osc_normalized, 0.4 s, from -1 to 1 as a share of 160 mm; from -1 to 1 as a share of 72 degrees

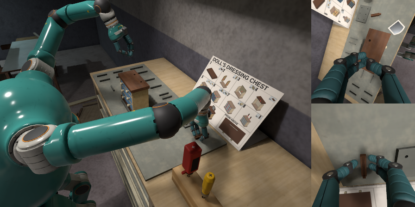R 659 -204 31, 9 -1 -100, 10 100 0, 24, tips 0 -21 146, 12 20 147, -12 20 147. L 496 200 311, 36 -22 -91, -91 -29 -29, 0, tips 0 3 143, 12 -1 145, -12 1 144. Base. Camera 191 -672 689, 37 71 -60, 89 -46 0

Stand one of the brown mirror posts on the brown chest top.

[0.000, 0.000, 0.000, 0.000, 0.000, 0.000, 0.82, 0.000, 0.037, 0.000, 0.000, -0.038, -0.001, 0.000, -0.037, -0.001, 0.000, 0.000, 0.000, 0.000, 0.000, 0.000, 1.00, 0.000, 0.000, 0.000, 0.000, 0.000, 0.000, 0.000, 0.000, 0.000, 0.000, 0.000, 0.000]
